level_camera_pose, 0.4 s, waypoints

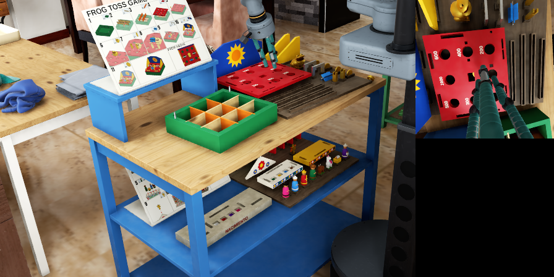R 199 704 1962, 25 95 18, 94 -20 -27, 34. Base. Camera 816, -4 46 89, 100 8 0
R550676740525595518594480473034 B500500500

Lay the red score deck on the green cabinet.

R547683742526594521591483463061 B500501500
